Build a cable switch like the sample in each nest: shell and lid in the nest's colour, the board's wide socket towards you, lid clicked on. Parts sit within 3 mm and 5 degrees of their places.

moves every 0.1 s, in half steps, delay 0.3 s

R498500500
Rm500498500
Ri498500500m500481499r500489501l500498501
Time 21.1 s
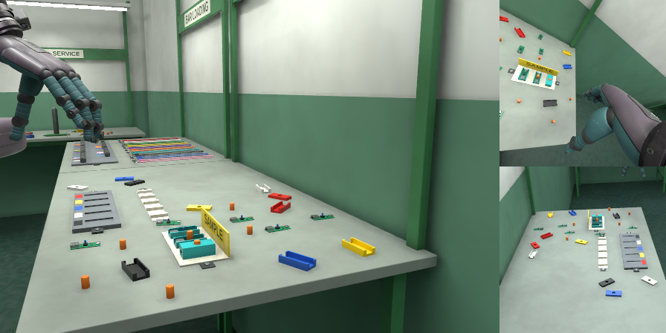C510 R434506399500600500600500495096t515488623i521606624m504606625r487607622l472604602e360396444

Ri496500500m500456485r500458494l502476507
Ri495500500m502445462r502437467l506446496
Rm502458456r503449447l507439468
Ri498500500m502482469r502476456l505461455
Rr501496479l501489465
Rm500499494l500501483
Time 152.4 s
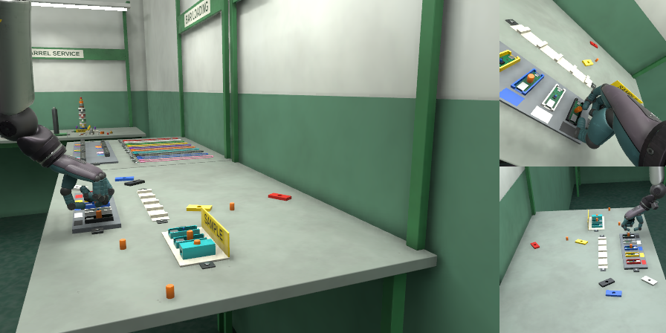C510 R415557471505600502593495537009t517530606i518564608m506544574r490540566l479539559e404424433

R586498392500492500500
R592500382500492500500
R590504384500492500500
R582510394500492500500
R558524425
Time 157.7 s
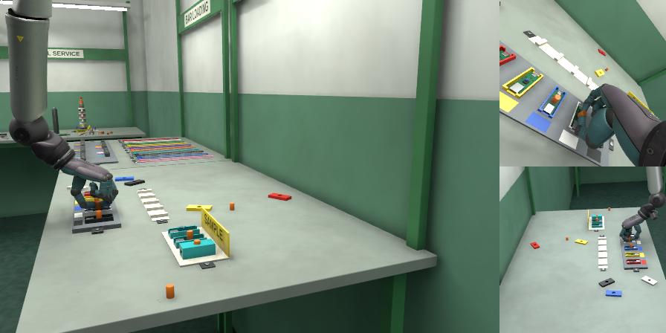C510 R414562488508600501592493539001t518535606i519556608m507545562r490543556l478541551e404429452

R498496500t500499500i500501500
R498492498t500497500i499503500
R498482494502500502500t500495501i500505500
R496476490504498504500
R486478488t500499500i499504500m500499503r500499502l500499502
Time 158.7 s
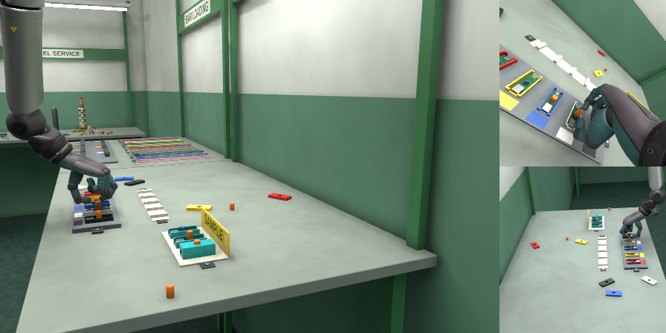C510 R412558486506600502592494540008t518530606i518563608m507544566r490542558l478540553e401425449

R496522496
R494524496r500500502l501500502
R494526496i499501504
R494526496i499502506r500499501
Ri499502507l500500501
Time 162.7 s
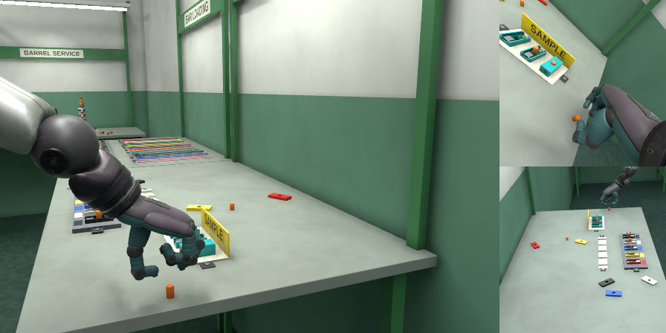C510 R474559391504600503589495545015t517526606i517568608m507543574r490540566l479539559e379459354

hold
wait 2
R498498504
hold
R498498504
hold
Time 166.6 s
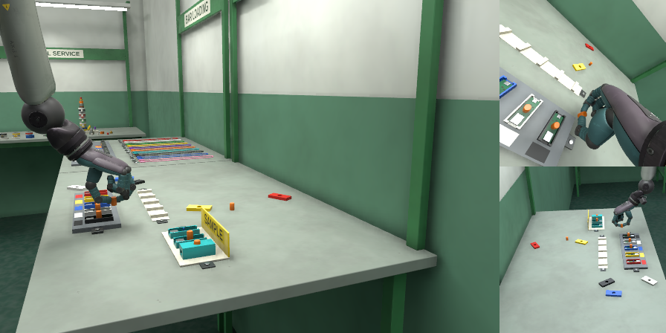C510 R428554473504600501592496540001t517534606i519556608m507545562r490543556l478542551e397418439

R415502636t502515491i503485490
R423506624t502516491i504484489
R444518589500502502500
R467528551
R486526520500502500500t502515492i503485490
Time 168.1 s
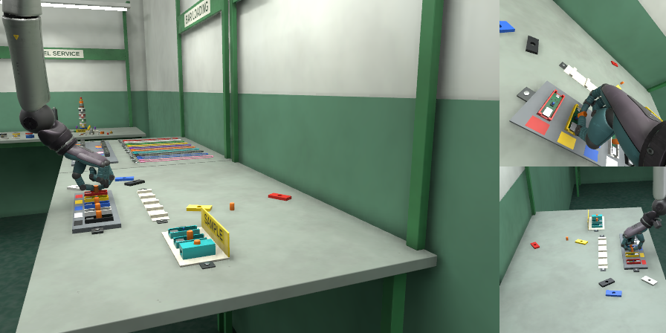C510 R402558517504600501593496537001t518534606i519556608m507545562r490543556l478542550e383424476

Rt501510495i502489494
hold
Ri502489493
R498502498496500498500t501511494
R500508500486500492500i502488492
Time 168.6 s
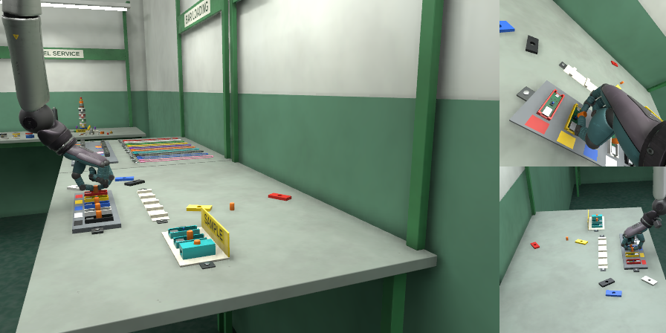C510 R402558517504600501593496537001t518534606i518556608m507545562r490543556l478542550e383424476

R500512500482500490500t502512494
R498512500i500487492
R498510498
R500506498
R500506498
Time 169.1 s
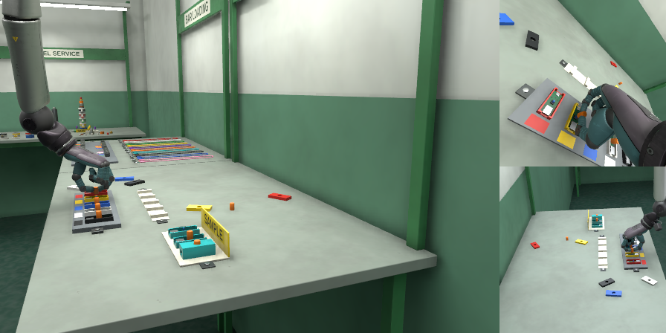C510 R402560517508600495593495538001t517534606i521556608m507545562r490543556l478542550e382426479

R498506500
R498506498
Rt502514492i502486490
Rt502516491i502484489
R498504498t503516491
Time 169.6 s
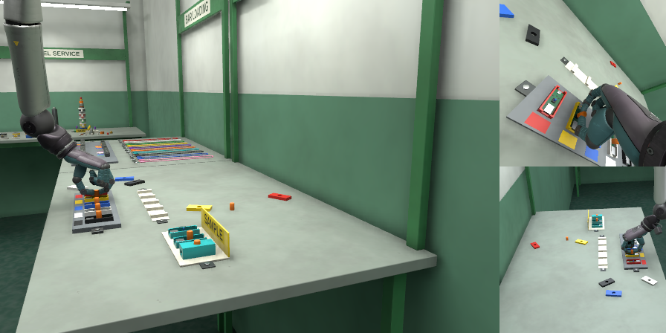C510 R403561517509599493592494538001t518534606i520556608m507545562r490543556l478542550e381427481

hold
hold
R498502498t501509496i501491495
R498498498t499500500i500499500
R500496498t500498500i500502500
R500492496502500500500t500495500i500504500
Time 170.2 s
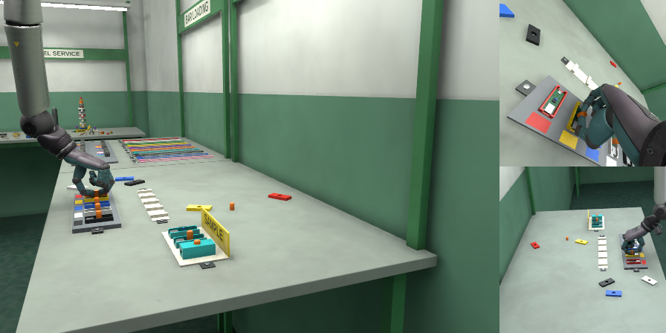C510 R402562517509599493592494538001t518534606i519556608m507545562r490543556l478542550e381428482

R498484492510500504500t500495501i500504499
R496476488518498508500t500497500i500503500
R484478484516498508500t500501500i499504500m500499505r500498504l500498504
R476486484510500504500m500498507l500499503
R476502490m500499508r500498507l501498506
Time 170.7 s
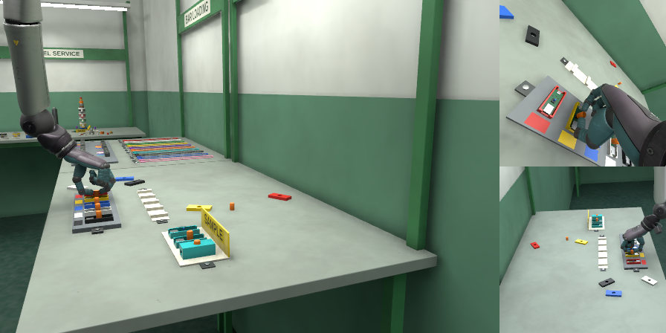C510 R402561516508600495593494537007t517530606i519559608m507545562r490543556l478542550e382427480

R484514496m499500506r500499504l500499502
R492520498m499500505r500500504l501498503
R496520498m500500502r500500502l501499503
R496522496m500500502r500500502
R496524496r500500502
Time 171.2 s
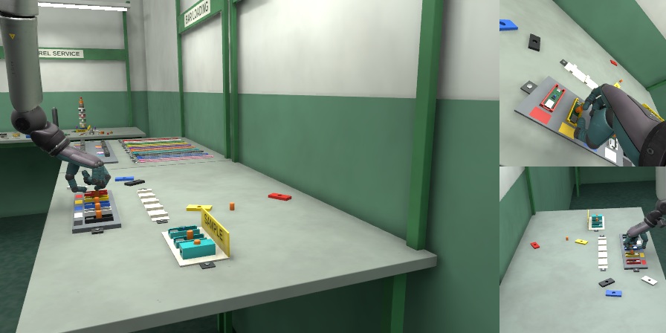C510 R399559514505600502593494537007t517531607i518563607m507544571r490541562l478540556e383425477

R494526496i499501504r500499501
R494526496
R494524494i499503507
R494520494
R492506494i498504509
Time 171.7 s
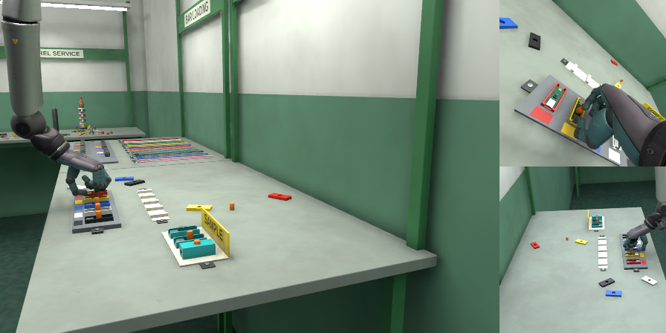C510 R399561515506600503593493537006t517531606i519561604m506543574r490541565l479539559e384427478

R490490494i498506509
R492482494i498506509
R496482494i498506506
R498486496
Ri500501500
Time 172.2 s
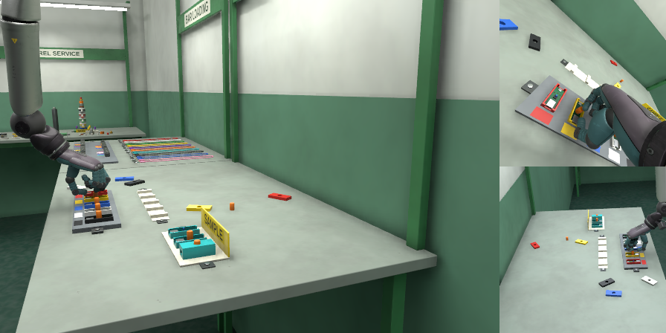C510 R399560515506600504593493537006t517531606i518560606m506543574r490540565l479539559e384426478

Ri501497496l500500501
Ri501497495r500500501
Ri501497496
R502498498t500495500i500504498
R514492496
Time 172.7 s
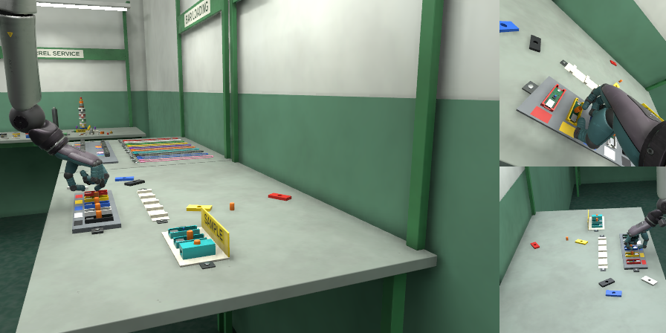C510 R398557514505600502593495537009t517531606i517566612m506543574r490540565l479539559e382423476

R532484493500498500500
R568486487
R602492482500496500500
R630496479
R643498477500496500500
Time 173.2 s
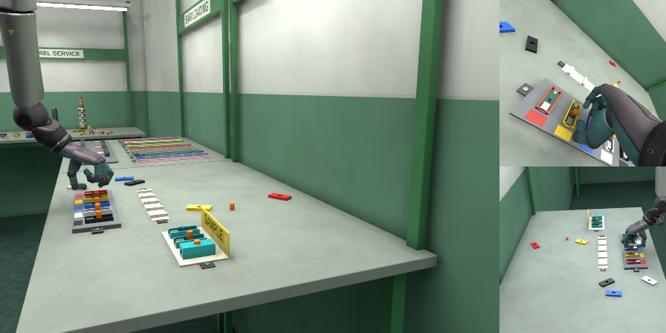C510 R401556514505600502593495538014t517526606i517568608m506543574r490540566l479539560e382422475

R649498475500496500500
R651498475500496500500
R649498475500496500500
R649496475
R649498475500496498500
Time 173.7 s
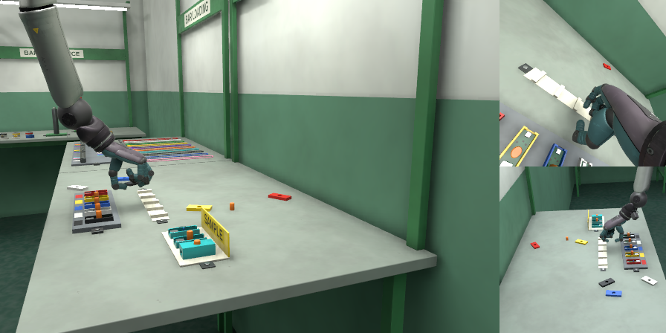C510 R428555510504600502591495540015t517526606i517568608m506543574r490540566l479539560e391423466

R649498475500496498500
R649498475502496500500
R647498475502496500500
R641502477
R622510481500496498500
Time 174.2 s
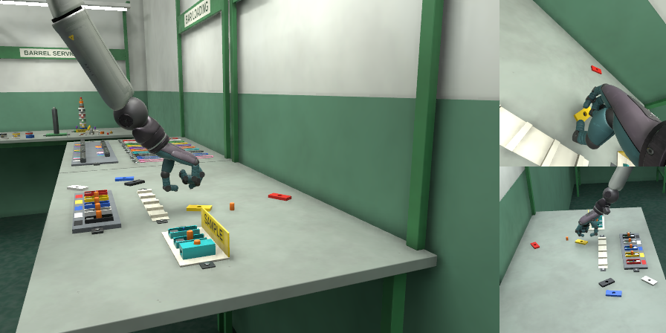C510 R465556504504600501590496543015t517526606i517568608m506543574r490540566l479539560e401430460

R584524486
R544532491
R514526496
hold
R498502498
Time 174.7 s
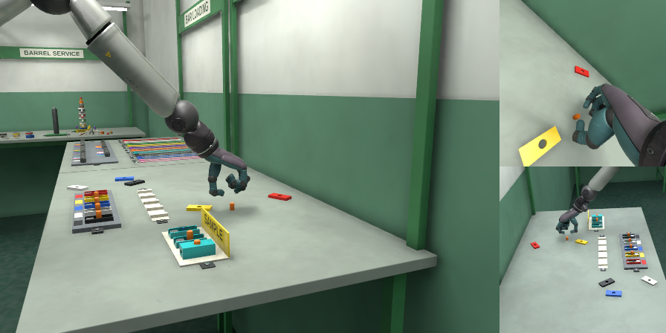C510 R492558500503600502589496546015t517526606i517568608m506543574r490540566l479539560e410443460

hold
hold
R498510498t500505500i500495500
R498520498
R498526498i500495500
R498522500t500502500i501495500
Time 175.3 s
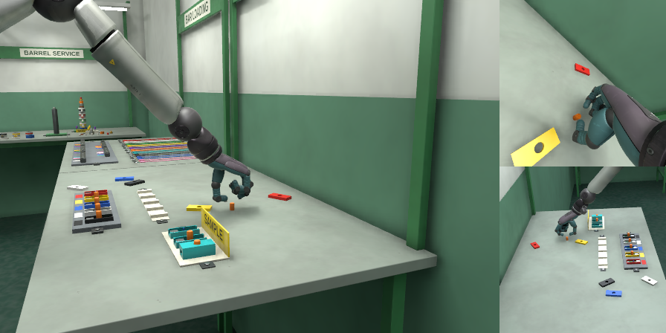C510 R493561500504600502589496546015t517526606i517568608m506543574r490540566l479539560e412447459

R498514500i501495500
R498506500t500502500i501495500
R498502498t500503500i500495500
Rt500504500i500495500
Rt500502500i500497500
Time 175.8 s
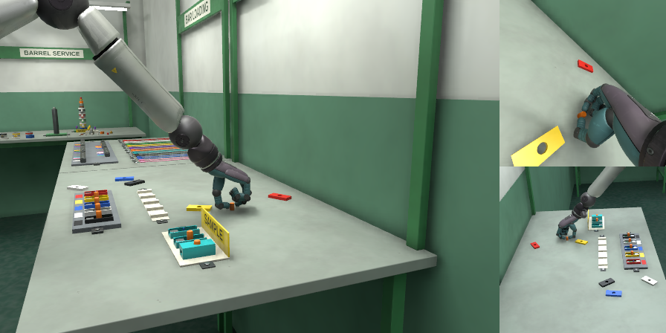C510 R493566500504600502589495546005t517531607i518560608m506543574r490540566l479539560e414450458

R498494498t501505497i501495496m500500499r500500499l500501499
R496474498t501511493i502489492m500500497r500500497l500500498
R488450502t502516490i503485489l501500497
R454432513500502500500i503486491m500500497r500500497l501500497
R411432526t502516491i504484490m500500497r500500497
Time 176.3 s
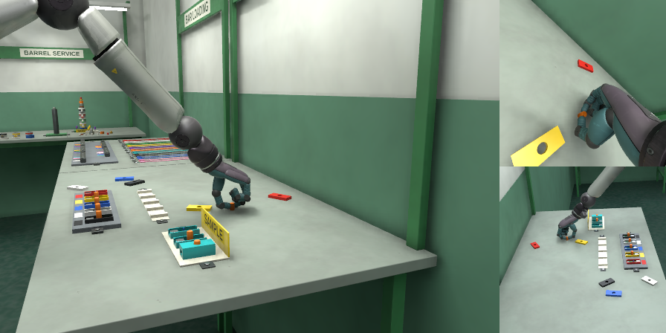C510 R493566500504600502589495546001t517534607i518557608m506543574r490540566l479539559e414450458

R373452537500504500500i503484490m500500497r500500497l501500497
R353474545500504500500t502516491m500500497r500500497
R341492547500504500500e435446539
R339498549500504500500m500500497r500501497l500501498e435454541
R337500547500504502500e431462547
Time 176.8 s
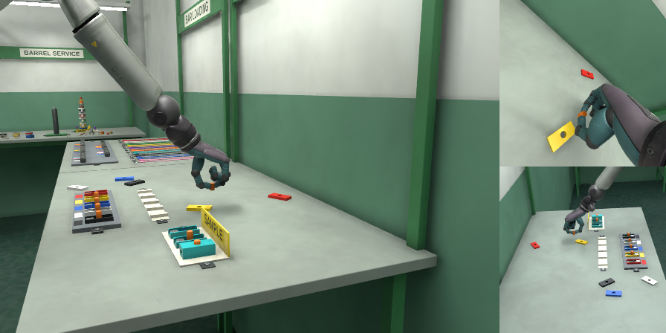C510 R481554504504600502589495544001t518534606i519556608m506544569r490540561l479539555e405436462

R339500547498504502500m500500497e425468552
R339500549m500501498r499501498l500501499e421472556
R339498549500504500500
R339498549500504500500
R339500549500504500500m500501499r500502499l500501499
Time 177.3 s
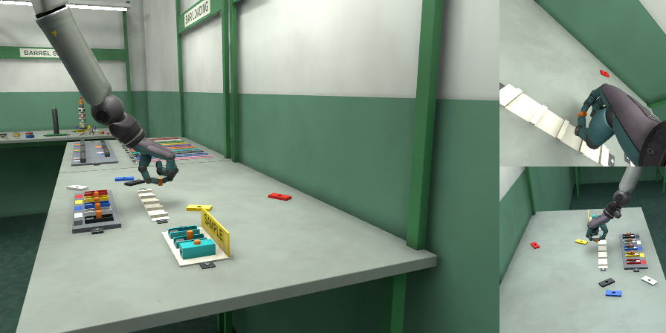C510 R442554517504600502591495541001t518534606i519556608m506544564r491541558l479540552e390425471

R345502545500504500500
R359506541500504500500
R397518528
R440530517
R474526505
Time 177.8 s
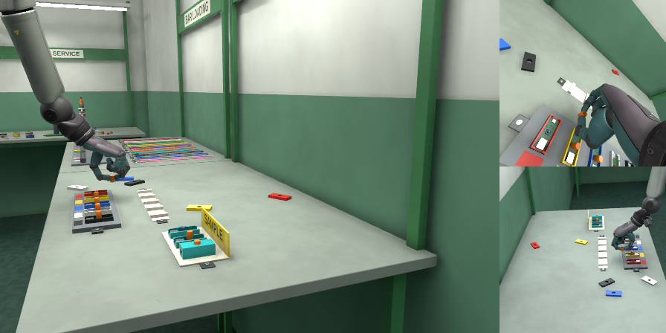C510 R407554528505600502592495538001t518534606i519556608m506545563r490543556l478542551e372421482

R492514502500500502500
hold
hold
hold
R500506498498500498500
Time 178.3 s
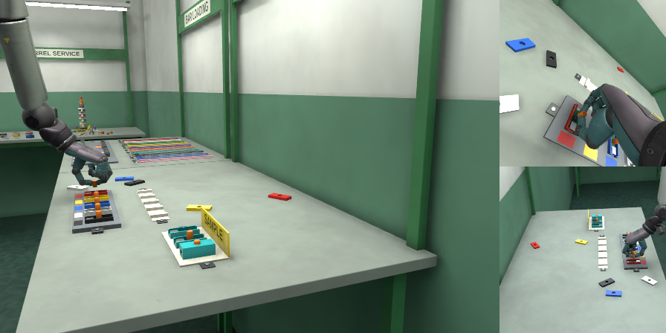C510 R396558531504600502593495537001t518534606i519556608m506545563r490543556l478542551e366425488

R500512498496500494500
R500514498
R500510498
R498508498
R498508498
R498508498
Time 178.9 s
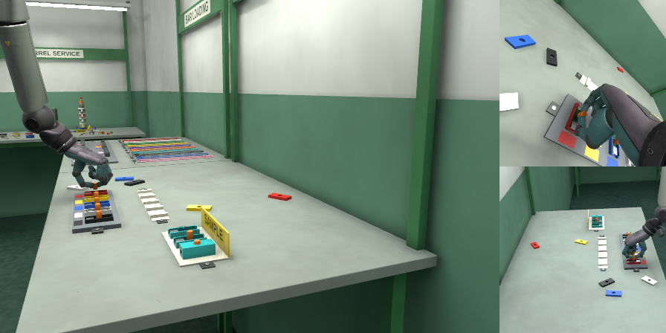C510 R396560531506600500592494538001t518534606i519556608m506545563r490543556l478542551e366426490

R498506498
R498506498
hold
hold
hold
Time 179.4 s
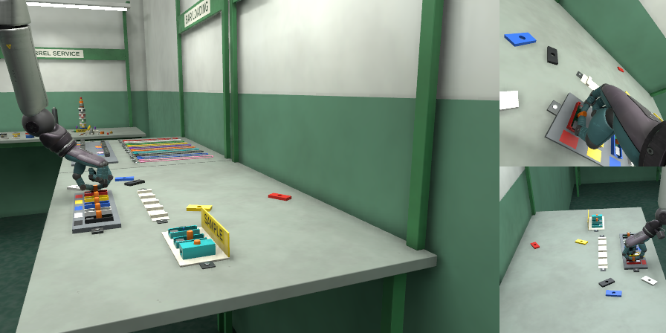C510 R396562531507600500593494537001t518534606i519556608m506545563r490543556l478542551e367428491

R500502498t501509496i502491495
R500498498t500500501i500499500
R500496498t500498500i500502500
R498492498t500495500i499504500
R498484494502500502500t500495501i499504500
R494476490504500502500t500497500
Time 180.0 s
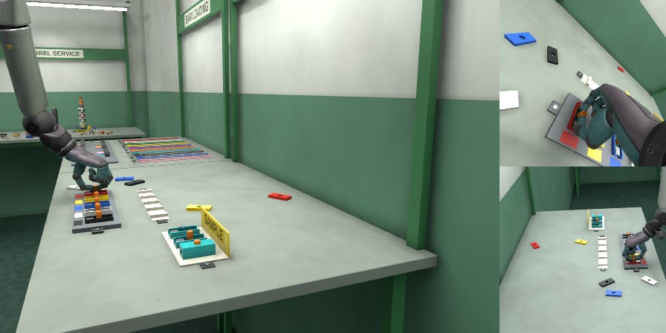C510 R397562531506600500593494537002t518534607i519556608m506545563r490543556l478542551e367428491

R486478486504500502500t500501500i500503500m500499505r500498503l500499501
R476486485m500499506r500498506l501498505
R478502488m500500506r500499504l500499504
R484514494m500500506r500500503l500499503
R492518496m500499505r500500502l501498503
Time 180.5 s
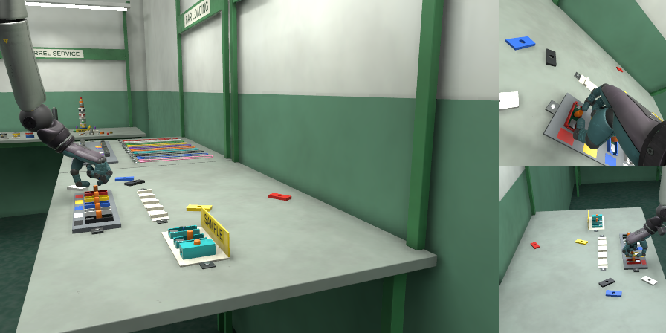C510 R395558530505600502593494537008t518530607i518562608m506545565r490542557l478541551e366425488

R496520496m500499504l501498503
R496522496i499501501r500500502
R496524496i499501502r500500502
R496524496r500500502l500501501
R496526496i499502505r500500502
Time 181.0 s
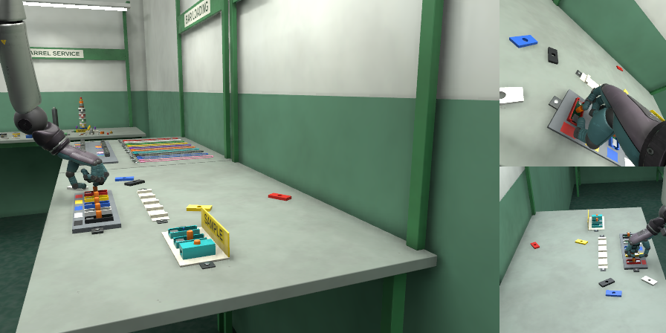C510 R393560529506600503593493537007t518531607i518562606m506543573r490541563l479538557e366425489

Ri499503506l500501501
R492522496i498504507
R492506496i498505508
R490490494i498506509
R492482496i498506509
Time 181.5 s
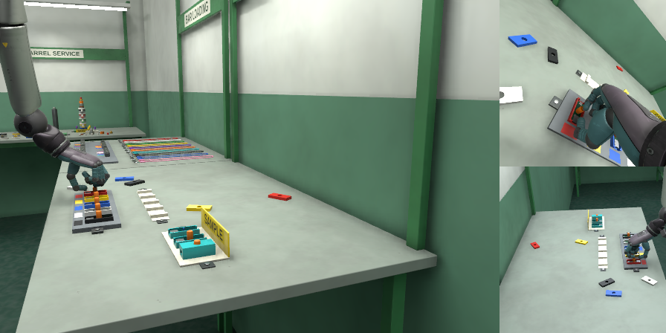C510 R394561529507600504593492537006t518531607i519560603m506543574r490541565l479539559e367427490

R496480496i498506506
hold
R500492496i500500499
Ri501497496
Ri501496495
